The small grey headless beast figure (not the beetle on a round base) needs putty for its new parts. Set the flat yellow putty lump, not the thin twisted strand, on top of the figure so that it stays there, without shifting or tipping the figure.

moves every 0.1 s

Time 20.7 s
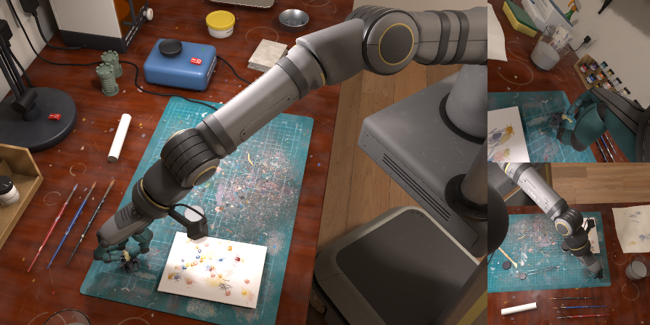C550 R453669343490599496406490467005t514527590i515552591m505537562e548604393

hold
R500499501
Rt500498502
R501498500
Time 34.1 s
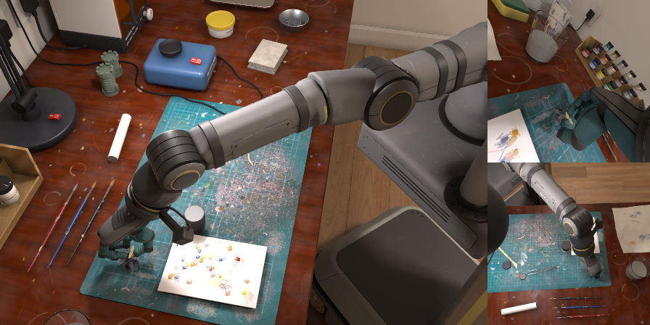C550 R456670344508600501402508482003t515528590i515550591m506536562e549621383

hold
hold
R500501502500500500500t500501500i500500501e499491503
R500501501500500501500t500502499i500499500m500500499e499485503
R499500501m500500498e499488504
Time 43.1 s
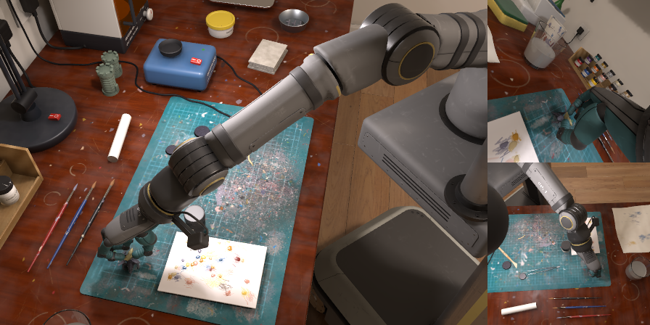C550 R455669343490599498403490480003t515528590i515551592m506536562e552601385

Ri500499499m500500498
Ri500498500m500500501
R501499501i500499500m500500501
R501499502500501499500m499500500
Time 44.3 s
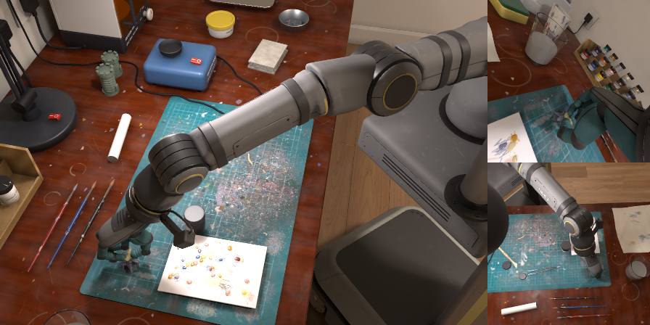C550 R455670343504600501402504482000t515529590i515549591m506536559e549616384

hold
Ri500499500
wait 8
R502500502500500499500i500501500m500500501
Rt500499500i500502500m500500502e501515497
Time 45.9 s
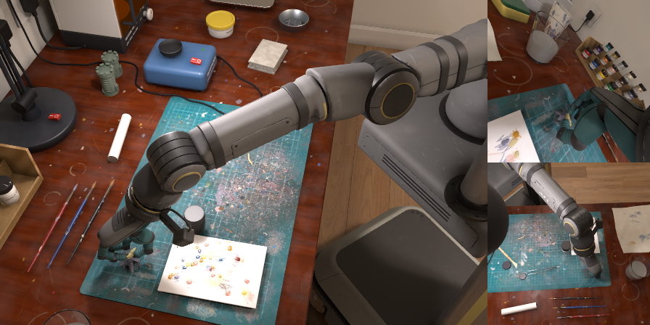C550 R455670344507600501402507482004t515527591i515551591m506536562e549618384

Ri499502502
Ri499502502
hold
hold
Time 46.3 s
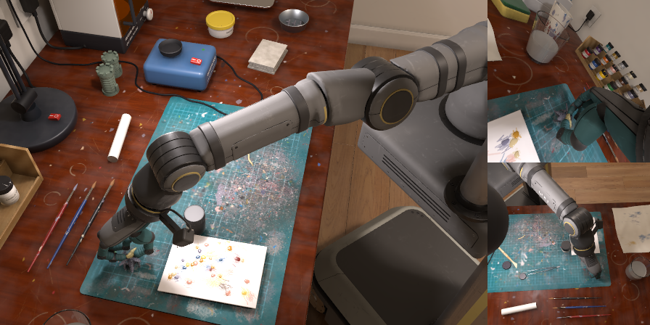C550 R455670344507600501402507482005t515527590i515552592m506536562e549621383

hold
Rt500499500i500501500
R502499502500499500500t500498500i500502500e499494502
R502499502500497499500e499490504
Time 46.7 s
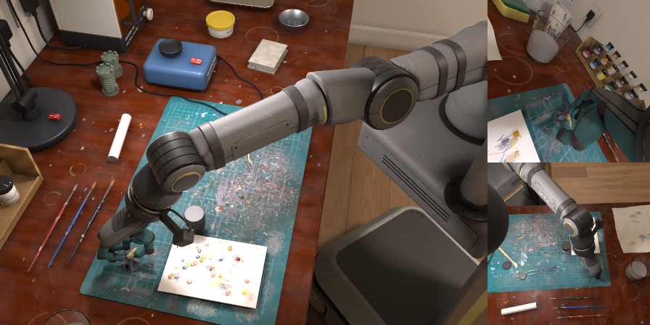C550 R456670344507600501402507481006t515526590i515553592m506536562e549620383

R502499502500496499500
hold
Ri500500499
R502500501500499500500
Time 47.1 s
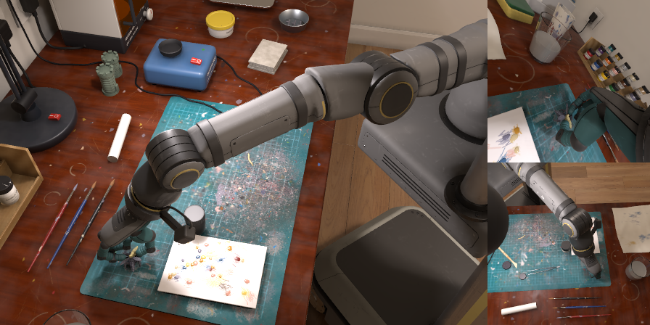C550 R456670344508600501403508478007t515525590i515554592m506536562e549619384

hold
hold
Ri500499500
hold
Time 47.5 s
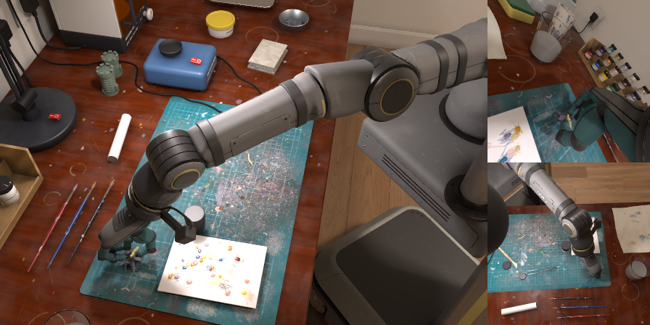C550 R456670344508600501403508478007t515525590i515554591m506536562e549617384

R500498501
R500498500500501504500
R501498501499503508500
R502497502498504511500
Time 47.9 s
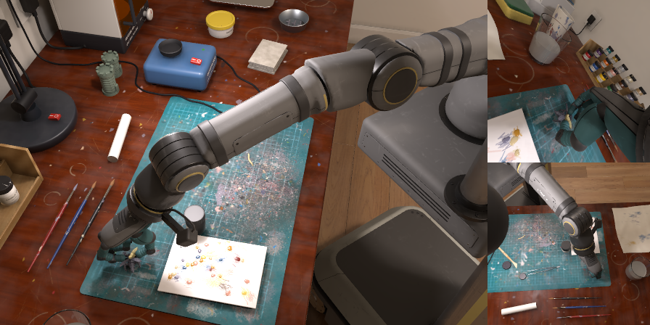C550 R456670344503600501402503479007t515525590i515553591m506536562e549612385

R503497503497505513500
R503498502497505513500
R502498502497504512500
R502498501498503509500
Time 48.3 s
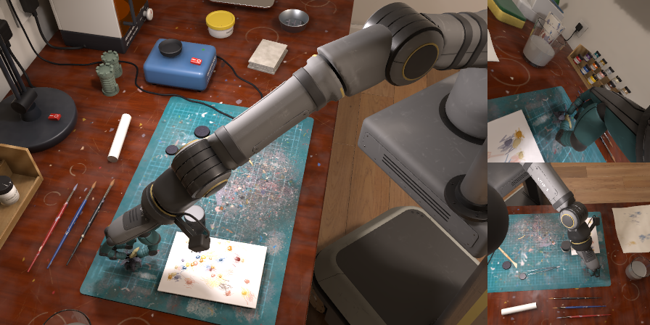C550 R456670344489599498402489484007t515525590i515553591m506536562e552600384

hold
R501499501
hold
R500499501500500501500
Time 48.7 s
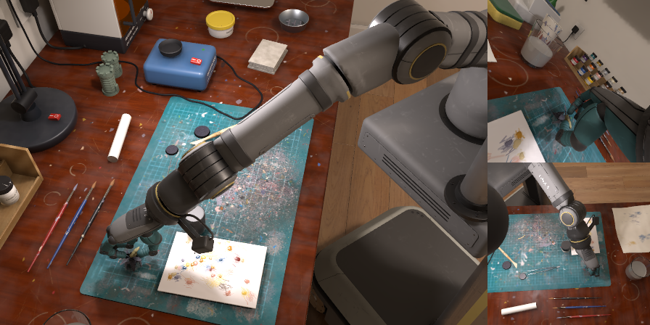C550 R456669344486599498402486485007t515525590i515553591m506536562e554598383

hold
hold
hold
hold
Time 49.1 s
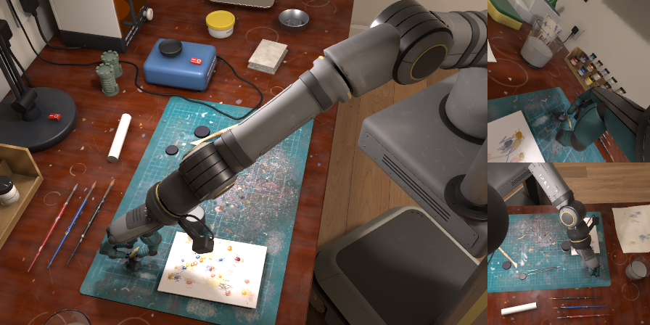C550 R456669344485599498402485485007t515525590i515553591m506536562e554598382

Rt500503500i500497500
Rt500501500i500499500
Ri500499500m500500499
Rt500501500m500500501
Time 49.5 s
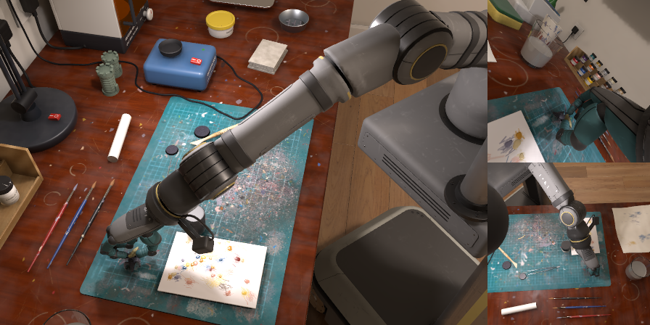C550 R456669344485599498402485485005t515527590i515552591m506536562e554598382

Rt500500499i500499500m500500499
Rt500501500i500498500m500500501
Ri500499500
Rt500501500i500499500m500500499
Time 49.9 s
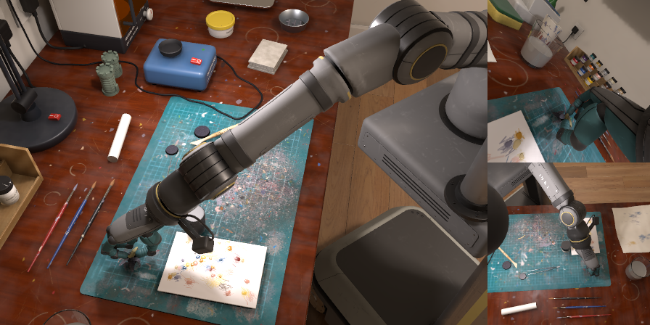C550 R456669344486599498402485485004t515527590i515551591m506536562e554598382

Rt500499500m499500500
Rt500501500i500499500m500500499
Rm500500501
Ri500499500m500501500
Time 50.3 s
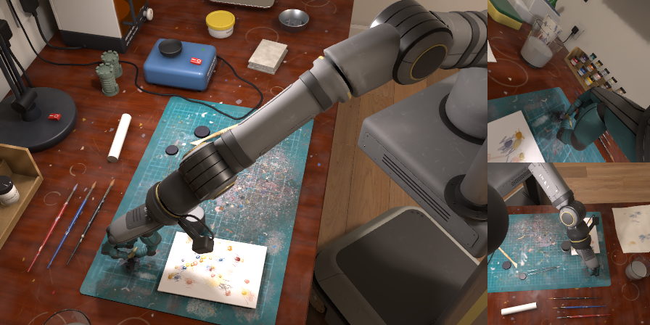C550 R456669344486599498402485485003t515528590i515550591m505536562e554598382

R501499501m500500499
R501499501500500498500i500499500m500500498
R500499501500500496500t500501500
R500500500501500493500i500499500
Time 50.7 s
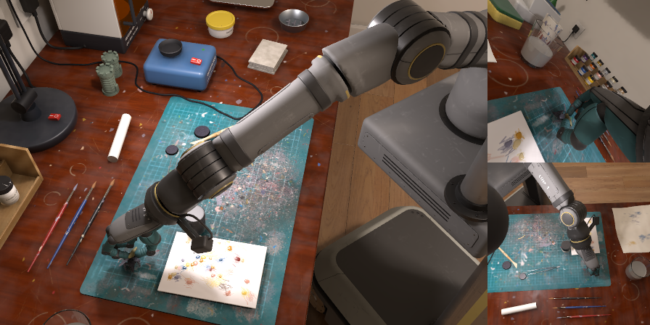C550 R456669344488599498402488485002t515528590i515549591m505536560e554598383

R500500500501500491500m500500499
R499500501502500489500t500501500i500499500
R499500501501500489500
R500500502501500490500m500500501
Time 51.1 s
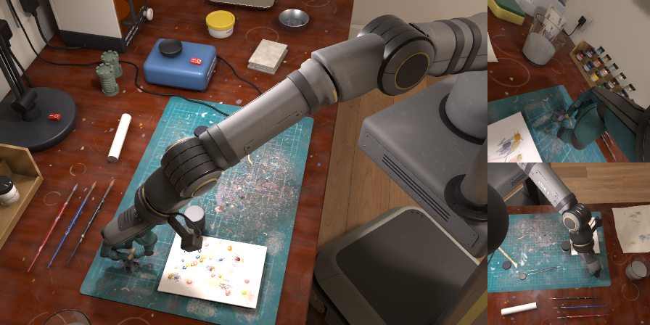C550 R456670344499600500401499485001t515529590i515548592m505536559e551604385

R501500502501500492500
hold
Rm500500501
hold
